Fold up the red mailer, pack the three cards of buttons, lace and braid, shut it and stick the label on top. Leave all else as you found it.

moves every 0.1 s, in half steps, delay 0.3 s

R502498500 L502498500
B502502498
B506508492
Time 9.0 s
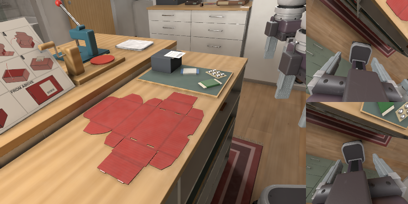C533 R590566396501600500508500600094e611442400 L569567337501600500508500600094e598447329

B513517484
B520526475
B526533468
B532539462
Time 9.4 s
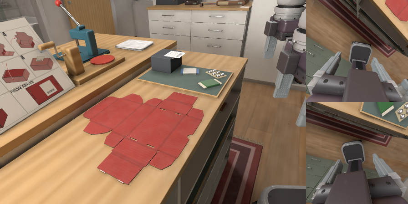C533 R589566396501600500510500600094e610442399 L568567337501600500509500600094e597447329

R498500498 B536544456
B540549451
B543552449
B544554447
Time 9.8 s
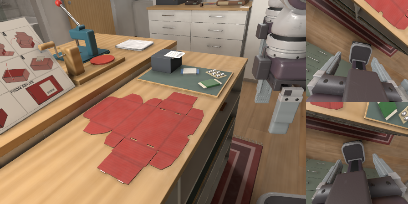C533 R578566389501600500521500598094e599442390 L550567333501600500521500598094e577447322

B544554447
B543552449
B541549451
B538545455
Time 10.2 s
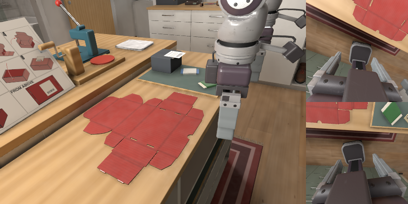C533 R564566383501600500534500594094e587442382 L529567331501600500534500594094e558447317

B534540462
B529534468
B523527474
B517518479
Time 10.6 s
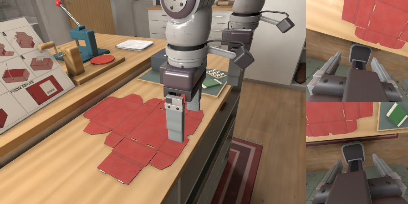C533 R551565376500600501547499588094e573442375 L509566330500600501547499589094e534447315

B509510488
hold
hold
hold
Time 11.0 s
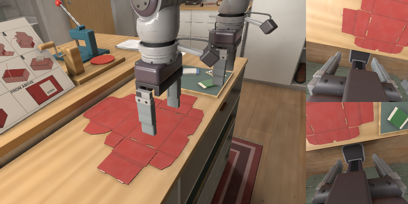C533 R544565378500600500553500585094e561444374 L498566335500600499553500585094e518449317

hold
hold
hold
hold
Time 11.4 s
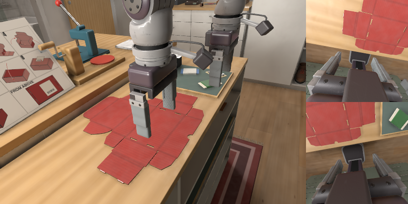C533 R543565377500600500553500585094e559444373 L497567334500600500553500585094e516450316

hold
hold
R478502529502470500500 L475500505500528502500
R454502556504442501492 L448500509499558504492
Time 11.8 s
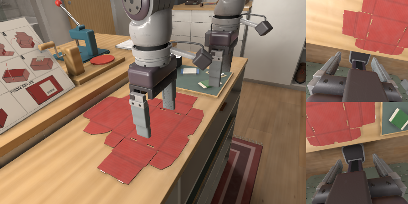C533 R542565377501600500553500585094e559445374 L497567334501600500553500585094e516450316

R442502569504430501500 L436500513497570504500
R442500571504428501500 L436500513497572504500
R444500571506428501500 L438498512499570506500
R446500569508428503492 L440496510499570506500
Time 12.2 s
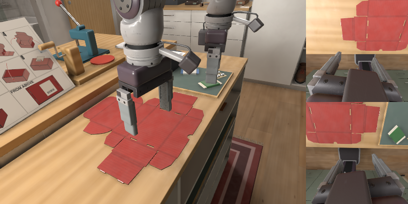C533 R536565386500600501523499597086e558447378 L489566335499600500578501563094e513452316

R444500567506428503500 L440496510499570506500
R444498569506428501492 L438498512499570506480
R442500571506430501500 L438498514499570506500
R442500569506430503500 L440498512499570506500
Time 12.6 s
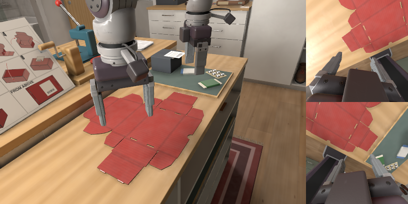C533 R526565398497600503476496597078e555450383 L479565337496600501598504522086e509454315

R444500567506432503500 L440498512499568506500
R449500562506436503500 L444498510499562506500
R464502541504458503500 L463500507499540504500
R481502520504482503500 L481502505500518502500
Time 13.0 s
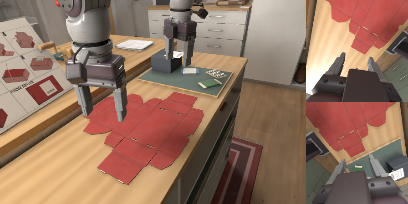C533 R514564414494600504427493568070e552458391 L465564339493600504593507465070e504458314

R491502507
hold
hold
R495504503
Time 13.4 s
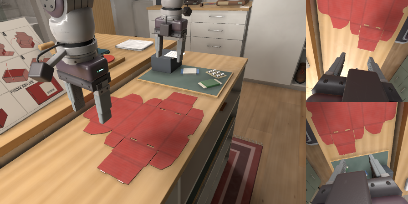C533 R509564419492600504415491552070e551460393 L461564340493600505585509447070e502460314

hold
hold
R494504503 L494504503
R491506505 L491504505
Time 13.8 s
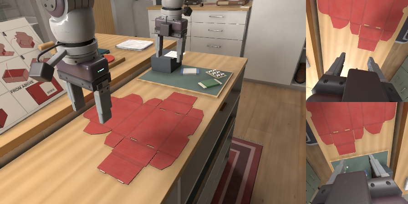C533 R509564419492600505415491552070e551460393 L461564340492600505585509448070e502460314

hold
L493504505
L495504503
hold
R495504503 L495504503
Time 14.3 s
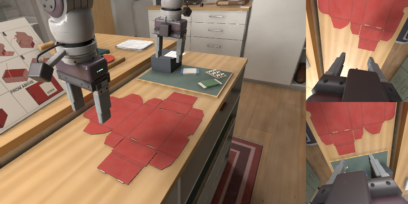C533 R509564419492600505415491552070e551461393 L460564340493600505585509448070e502460314

R495514503e517478490 L495514503e518478488
R495530503e517494490 L495530503e518494488
R495544503e516508490 L494544503e517508490
R494554503e516514490 L494554503e516514490
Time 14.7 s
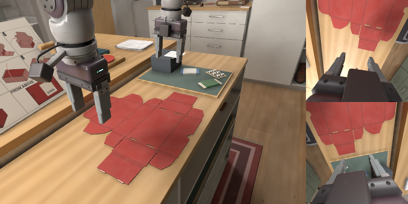C533 R509564419492600505415491552070e551461394 L460564340492600505585509448070e502461314

R494550503e516514490 L495550503e516512490
R494544503e517508490 L495544503e518508488
R495538503e518506488 L495540503e520506489
R495534503e520502489 L496534501e520502487
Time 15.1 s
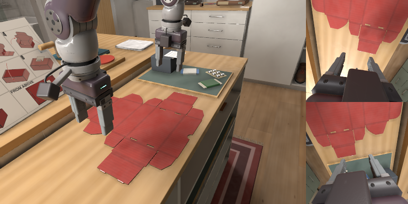C533 R509574419492600505415491552070e550468394 L460574340493600505585509448070e501468314

R495520503e522492487 L496520501e522490487
hold
hold
L495504503
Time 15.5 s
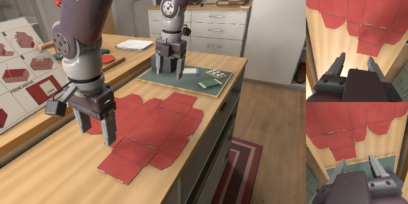C533 R509581419492600505415491552070e550476394 L460581340492600505585509448070e501476314

hold
R495508503500500500460 L493506505500500500460
R488534514498502498500 L482534516
R478570529498504498460 L468570530498502500460
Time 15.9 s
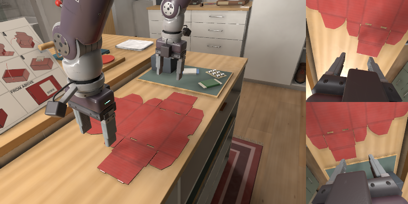C533 R509581419492600505415491552070e551477393 L460581340492600505585509448070e502477314

R478584527500502498465 L470584528498504500468
R486576514 L484576516
R494554503 L493554505
R496538499 L498538502
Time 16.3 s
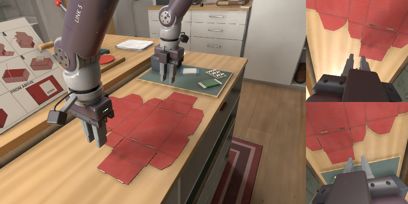C533 R507590422493600504416492554012e548484396 L457590343493600504584508447008e499484317

R496528501 L498528502
R493520505 L494520503
R495516505 L493516505
R495514503 L494514503
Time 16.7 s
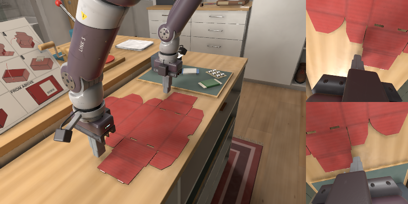C533 R506600423493600505416492554000e545494398 L456600344493600504584508446000e496494319

R496512501 L495514503
R494512503 L495512503
hold
hold
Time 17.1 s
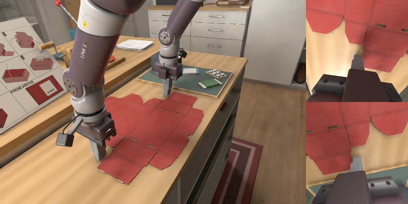C533 R506602423493600505416492554000e545496398 L456602344492600504584509446000e496496319

R495510503 L494508503
R495512503 L494510503
hold
hold
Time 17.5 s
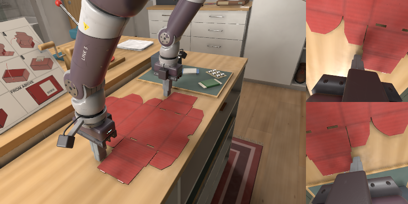C533 R506603423493600505416492554000e545496398 L456603344492600504584509446000e495496319

L495510503
L495512503
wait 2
R498508502 L498508502
R500506500 L500504500
R505504497 L505504497
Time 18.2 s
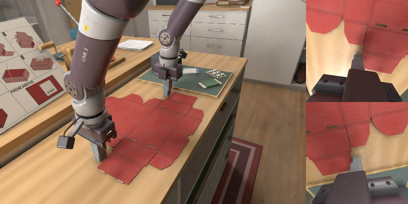C533 R506603423493600505416491553000e545497398 L456603344492600505584509446000e495497319

R511504491 L511504493
R522504487 L520504487
R529504482 L529504482
R531504480 L531504478
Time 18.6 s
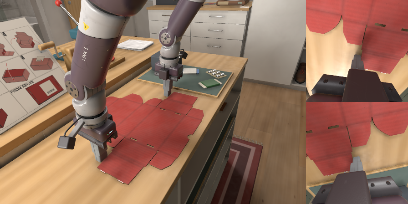C533 R507603422493600505416491554000e545496398 L457603343492600504584509446000e496496319

R529504480 L531504480
R520504487 L520504487
R509504493 L509502495
R498494502 L498494502
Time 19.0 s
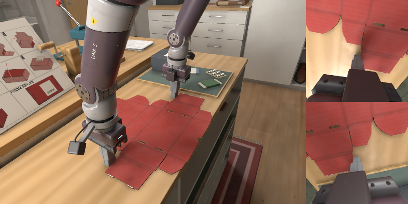C533 R515603417493600505416491554000e547490397 L465603338492600504584509446000e498490318

R492484499500500500539 L490486513500500498528
R503478466506500499500 L493482539
R518478426513500496540 L497486568500500500534
R522482402515502496527 L501492581
